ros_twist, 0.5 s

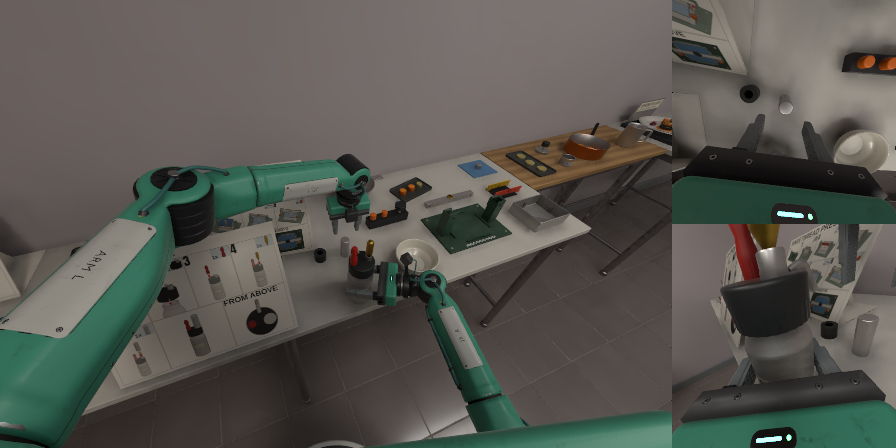R 555 -97 69, 30 94 -14, 95 -30 0, 69. L 692 -93 139, 10 2 -99, 15 -99 0, 55. Base. Camera 137 -9 704, 71 -7 -70, -10 -100 0

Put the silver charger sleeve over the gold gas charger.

right_twist: {linear: {x: 0.000, y: -0.001, z: 0.000}, angular: {x: 0.00, y: 0.00, z: 0.00}}
right_gripper: {position: 0.058}
left_twist: {linear: {x: 0.014, y: 0.003, z: -0.050}, angular: {x: -0.02, y: 0.17, z: 0.02}}
left_gripper: {position: 0.055}
cmd_vel: {linear: {x: 0.000, y: 0.000}, angular: {z: 0.000}}
